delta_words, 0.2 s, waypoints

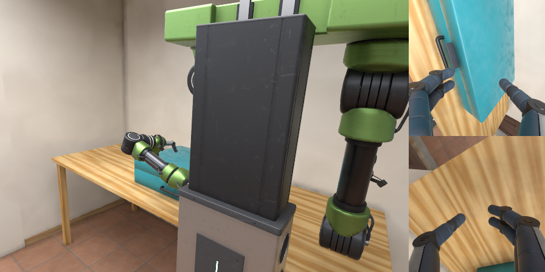R 635 428 848, 5 100 7, -81 8 -57, 38, tips 0 -28 146, 12 27 147, -12 27 147. L -153 371 1091, 41 69 60, 60 -70 39, 75, tips 0 47 145, 12 -45 146, -12 -45 146. Base. Camera 636, 1 23 97, 100 -6 0

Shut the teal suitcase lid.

R right 0 close 1t500500500i500500500m500500500 L right 1 up 16 near 1 tipnear 1 cw 1 tipleft 2 open 3t500501500i500499500m500498500 B500500500
